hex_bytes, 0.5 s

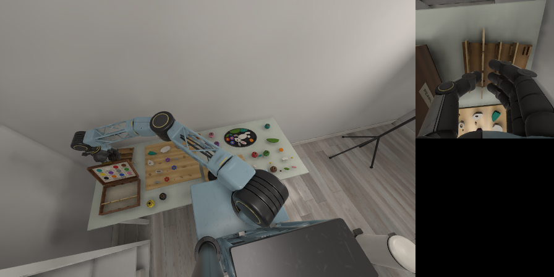R -661 898 396, -1 100 5, -11 -5 99, 13, tips 0 -19 176, 30 17 178, 0 17 178, -30 17 178. Base. Head -12 57. Camera 983, 0 84 54, 100 0 0

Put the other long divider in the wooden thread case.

7F67E08B4800800800EA0800800800800800800800800800800800800800800800800800
